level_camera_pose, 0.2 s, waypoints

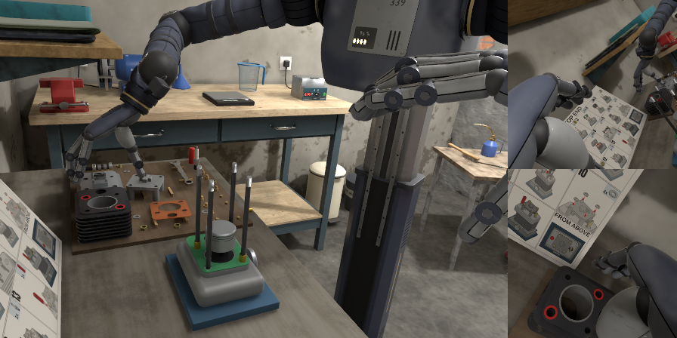R -254 298 680, 5 99 -11, -91 0 -41, 96, tips 15 -12 123, 21 104 125, 4 106 125, -12 107 122, -28 105 102. L 139 96 278, -51 76 39, 61 65 -47, 96, tips 15 12 123, 21 -106 124, 4 -106 125, -13 -107 122, -28 -104 102. Base. Camera 1286, 3 36 93, 100 -7 0
R436575420505599489409500459096t500500500i500500500m500500500r500500500l500500500 L535524320449576539561565453096t500500500i500500500m500500500r500500500l500500500 B500500500

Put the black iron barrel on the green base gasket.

R435579421504599490409500459096t500501500i500502499
